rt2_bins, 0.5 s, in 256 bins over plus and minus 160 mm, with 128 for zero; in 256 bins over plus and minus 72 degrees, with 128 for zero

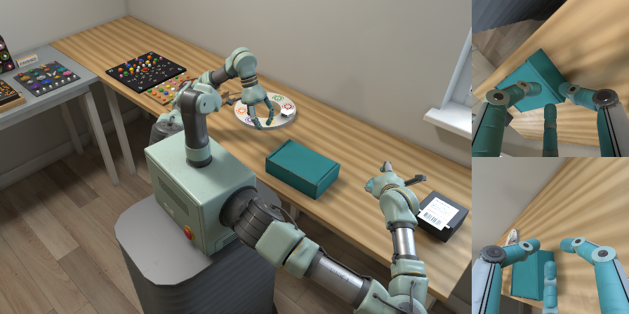R 516 -257 161, 67 58 -46, -35 -29 -89, 31, tips 0 -24 147, 20 12 147, -20 12 147. L 423 198 160, 0 -42 -91, 0 91 -42, 28, tips 0 22 147, 19 -11 146, -19 -11 146. Base. Camera -368 -667 1032, 46 59 -66, 78 -63 -3

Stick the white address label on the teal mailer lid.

0 142 55 105 123 126 88 198 128 128 128 128 128 128 128 128 128 128 128 128 128 128 128 205 128 128 128 128 128 128 128 128 128 128 128 128
